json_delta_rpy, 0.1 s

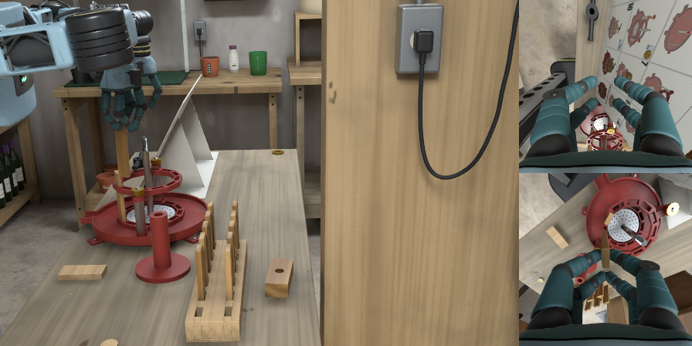R 325 -57 271, 1 1 -100, 67 75 2, 4, tips 18 -10 130, 19 10 131, -19 5 130, -19 -5 130. L 362 339 230, 0 0 -100, 100 -1 0, 21, tips 18 19 131, 19 -18 131, -19 -19 131, -19 19 131. Base. Camera 387 -1365 596, 16 93 -33, 98 -18 -3

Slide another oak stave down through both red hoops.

{"right": {"position": {"x": 0.2, "y": -0.5, "z": -7.6}, "rotation": {"roll": 0.3, "pitch": 0.0, "yaw": 0.2}, "grip": 0.00}, "left": {"grip": 0.20}}
